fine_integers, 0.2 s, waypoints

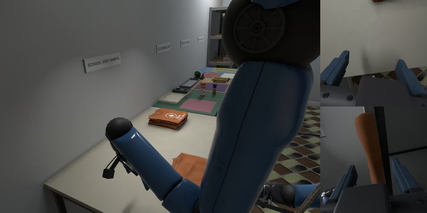R 365 -90 7, 81 58 -9, -7 -5 -100, 71. L 443 272 141, 14 -25 -96, -96 -27 -7, 94. Base. Camera -71 446 619, 82 -43 -37, -47 -88 -3
36518,-8976,659,-15160,7843,-7176,7063,44306,27206,14101,23852,-18276,4004,9375,0,0,0

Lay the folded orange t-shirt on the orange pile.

37596,-8189,444,-14720,7653,-7283,7063,44317,27213,14091,23851,-18275,4002,9374,-13,87,0
